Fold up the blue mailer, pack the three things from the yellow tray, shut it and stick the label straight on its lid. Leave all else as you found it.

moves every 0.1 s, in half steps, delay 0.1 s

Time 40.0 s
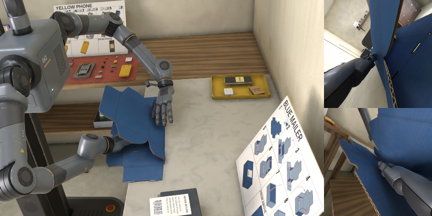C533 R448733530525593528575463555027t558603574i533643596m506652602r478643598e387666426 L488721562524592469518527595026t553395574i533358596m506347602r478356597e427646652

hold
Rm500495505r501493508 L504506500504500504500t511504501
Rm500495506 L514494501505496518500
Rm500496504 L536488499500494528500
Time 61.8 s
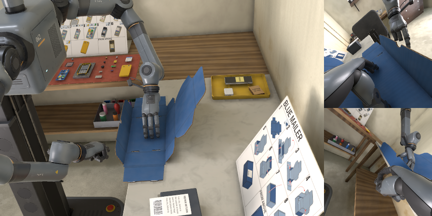C533 R420730510518598512554480582000t535577594i530610621m506540565r487537559e367638420 L470717548501600498501502600096t517509622i529394623m506393625r482393621e443621639

R494492450496490496500
R494488448498490494500e438474505
R496486446497490490500e446470504
R498482448497490488500
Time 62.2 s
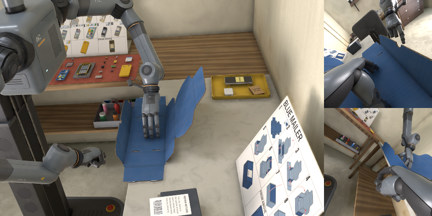C533 R418728500518598510547482586000t535577594i530610621m506540565r487537559e353633421 L470717548501600498501502600096t517509622i529394623m506393625r482393621e443621639

R498480450499492486500
R500480454499494484500e459474509
R501482458497494484500e470472504
R501482462497496486500e474476506
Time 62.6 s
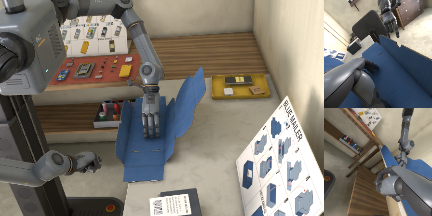C533 R418724489527595511540478589000t535577594i530610621m506540565r487537559e343627422 L470717548501600498501502600096t517509622i529394623m506393625r482393621e443621639

R502484468497498486500e476478506
R502488476497498488500e484482503
R501492482497498492500e490488503
R501494490
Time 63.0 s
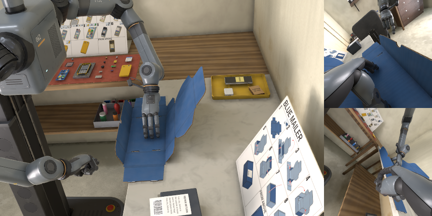C533 R418720482536593511535476591000t535577594i530610621m506540565r487537559e339621423 L470717548501600498501502600096t517509622i529394623m506393625r482393621e443621639

hold
hold
R502500500
hold
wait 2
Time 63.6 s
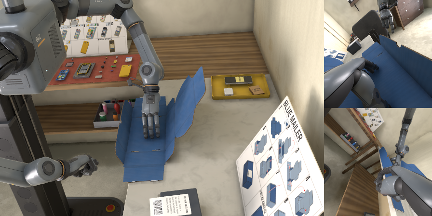C533 R418719480538592510534476591000t535577594i530610621m506540565r487537559e338620423 L470717548501600498501502600096t518509622i529394623m506393625r482393621e443621639

hold
hold
hold
Lt501499500
hold
hold
hold
hold
hold
hold
hold
hold
hold
Lm500506501
hold
hold
hold
Lm500506502
hold
hold
hold
Lt500499500
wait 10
R537500517
R573496531 Lm500507502
